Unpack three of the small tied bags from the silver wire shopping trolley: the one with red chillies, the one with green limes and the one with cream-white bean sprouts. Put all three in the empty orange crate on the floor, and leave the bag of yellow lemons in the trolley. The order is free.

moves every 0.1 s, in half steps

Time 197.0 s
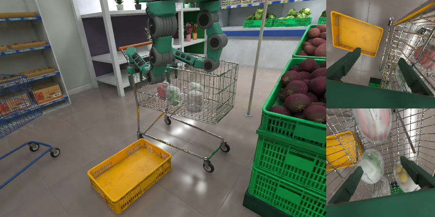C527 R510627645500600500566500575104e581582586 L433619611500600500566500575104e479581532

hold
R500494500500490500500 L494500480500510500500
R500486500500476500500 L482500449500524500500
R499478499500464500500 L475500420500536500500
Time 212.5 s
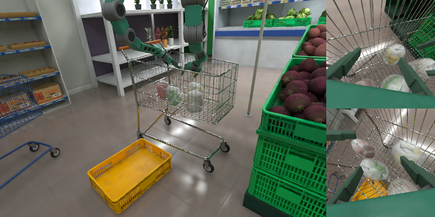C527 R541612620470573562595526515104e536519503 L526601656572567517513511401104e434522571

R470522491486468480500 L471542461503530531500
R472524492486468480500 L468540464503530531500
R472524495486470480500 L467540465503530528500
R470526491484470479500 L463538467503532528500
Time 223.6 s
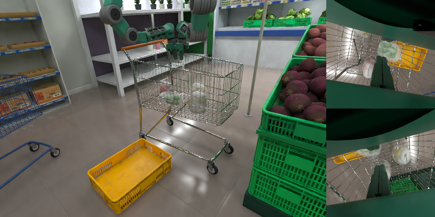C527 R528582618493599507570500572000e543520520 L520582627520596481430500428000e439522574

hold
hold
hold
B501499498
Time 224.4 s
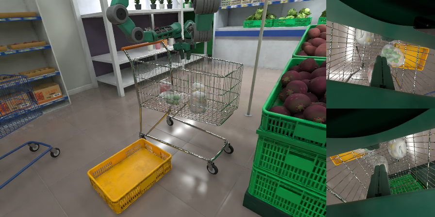C527 R545582614494600507577500564000e548520516 L537582624517596480423500436000e448522578

B513472455
B509481470
B503493488
hold
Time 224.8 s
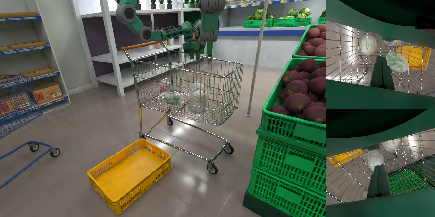C527 R558582610494600508581500558000e554520510 L551582620516596478419500442000e461522582

hold
hold
hold
hold
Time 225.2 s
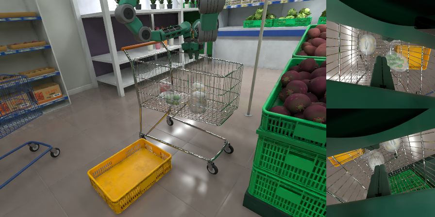C527 R557582610494600508581500559000e554520511 L550582620516596478419500442000e461522582

hold
hold
R487510493499498504500 L473512502497502503500
R470524485497498506500 L444526507494502506500
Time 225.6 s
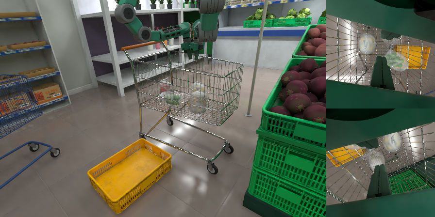C527 R556583609493599507581502559000e554520510 L547583621515596477418499442000e460522582

R454538478494496509500 L414540509490504510500
R450546474495496511500 L405548509489504512500
R450552474495494514500 L403556509490504513500
R451556470495494514500 L403562509490504513500
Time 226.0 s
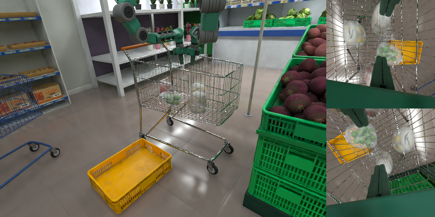C527 R546592604485599503578510562000e554521508 L528593622507595470418488445000e455523578

R451558470495494514500 L404564507490506513500
R453560471493494513500 L405566509489506514500
R454564472493494513500 L410570507489506514500
R454566472495494514500 L411572506490504513500
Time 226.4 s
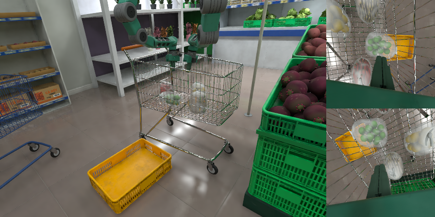C527 R536604598476597498574520564000e554523507 L510607624497593463417477449000e454524576

R456570471495494514500 L415576504489504512500
R457572470495494514500 L415578501490504513500
R457574472493494516500 L421580501490506513500
R457576475493494516500 L424582501490506513500
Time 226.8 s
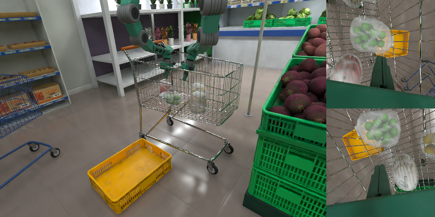C527 R528619593467594492569530566000e554525509 L493623624488589456418466454000e455527578

R457582475493494516500 L426586498490506513500
R457584475495494517500 L432588495492504511500
R457588475493494519500 L439592491493504510500
R459588479493494516500 L447592488494504509500
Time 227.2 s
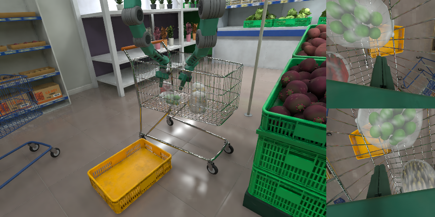C527 R519637587457589486562541567000e554529516 L480641623480584450420457459000e459530585

R466582486496496510500 L460586487497502506500
R470576491 L473578485
R477564492 L484564485
R482550496 L493552485
